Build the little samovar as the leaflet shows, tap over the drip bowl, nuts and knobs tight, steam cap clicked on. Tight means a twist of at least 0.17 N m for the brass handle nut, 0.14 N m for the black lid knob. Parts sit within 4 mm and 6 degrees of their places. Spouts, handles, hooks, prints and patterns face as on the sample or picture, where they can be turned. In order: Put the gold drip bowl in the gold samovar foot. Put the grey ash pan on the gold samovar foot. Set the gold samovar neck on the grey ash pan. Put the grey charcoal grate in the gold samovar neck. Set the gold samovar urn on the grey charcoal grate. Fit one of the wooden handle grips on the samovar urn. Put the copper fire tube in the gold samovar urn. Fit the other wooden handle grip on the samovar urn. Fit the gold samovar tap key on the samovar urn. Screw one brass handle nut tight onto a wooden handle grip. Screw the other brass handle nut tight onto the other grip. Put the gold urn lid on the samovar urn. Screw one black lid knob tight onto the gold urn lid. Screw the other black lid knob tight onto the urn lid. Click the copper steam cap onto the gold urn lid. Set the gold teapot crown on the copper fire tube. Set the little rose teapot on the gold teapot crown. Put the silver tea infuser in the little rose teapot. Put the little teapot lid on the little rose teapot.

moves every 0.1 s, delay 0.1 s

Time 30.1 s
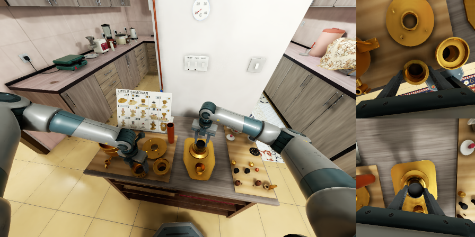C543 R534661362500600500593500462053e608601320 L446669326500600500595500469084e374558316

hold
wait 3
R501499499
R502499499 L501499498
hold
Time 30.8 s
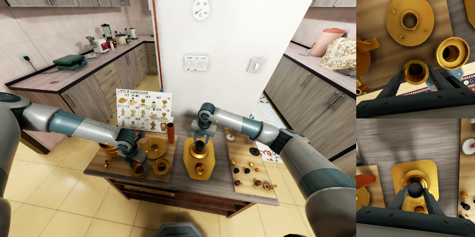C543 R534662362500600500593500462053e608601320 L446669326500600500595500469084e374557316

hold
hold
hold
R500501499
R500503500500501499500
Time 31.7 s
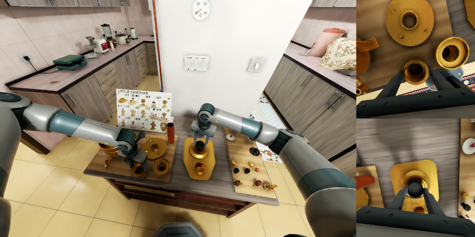C543 R534663362501600500592499462053e608602320 L446669325500600500595500469084e374558316

R501505498
R501505499
R501506499
R500506499
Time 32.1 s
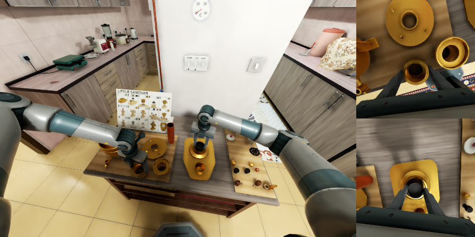C543 R534665362501600501592500462053e608603320 L446669326500600500595500469084e374558316

R500505499
R500505499
hold
hold
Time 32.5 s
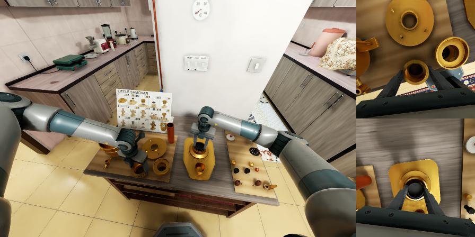C543 R534667362501600501592500462053e608603319 L446669325500600500595500469084e374558316

R500499499
hold
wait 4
R500499499500500500514
hold
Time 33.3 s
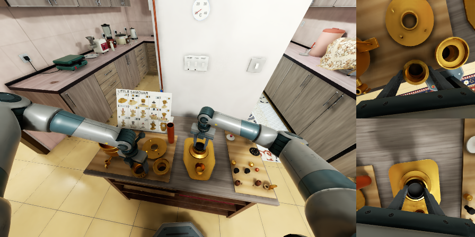C543 R534668362501600501592500462055e608603319 L446669326500600500595500469084e374558316

hold
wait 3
R503487499 L500486499
R509476499 L502472500
R524467498 L509455503
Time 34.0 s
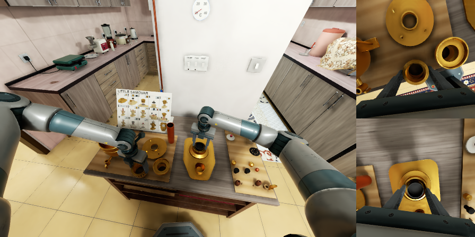C543 R535666362501600501592500462067e608603319 L446667325500600500595500469084e374557315

R542467497500500500467 L518444506
R561474496 L532442511e523460514
R574481496 L545446516
R581489496 L556456521
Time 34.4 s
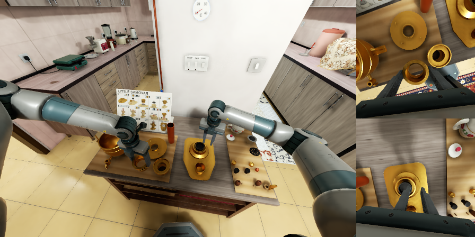C543 R548657361501600501592500462034e617597317 L452651328500600500595500469084e376547316

R584494496 L564465525
R584498496 L568474527
R584500496499500500500 L570482527e566492529
R584503495 L571488527
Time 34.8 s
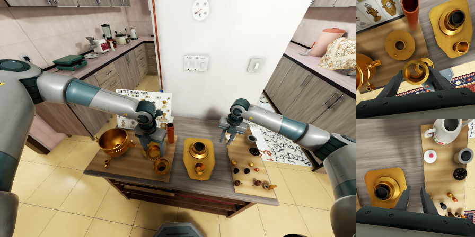C543 R574655361500600501592500462034e634590304 L471640336499600500595501469084e392540326

R584505495 L572493528
R583507496 L572498528
R581508496 L572502528
R574509496 L571506528e573516514
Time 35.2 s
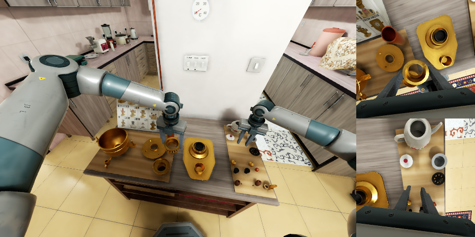C543 R601657360500600500592500462034e647585290 L494638346499600499595501469084e413539334

R565508496 L570510528e573518510
R551508496 L568514527
R537507497 L565518526
R522505498 L557522523
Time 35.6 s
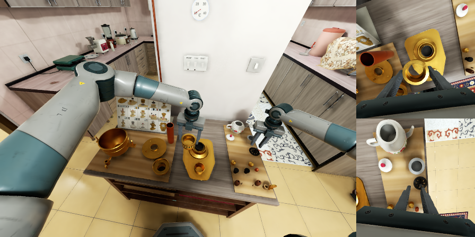C543 R621660359500600500592500462034e652581281 L517642355499600499595500469084e436545338

L546524519501499500500
L532525513
L518522507
R499498499500500500500 L508515503
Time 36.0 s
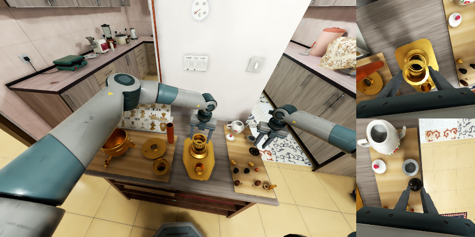C543 R625662359500600500592500462034e653580279 L532650361499600499595501470084e454554337

L502508501
hold
hold
hold
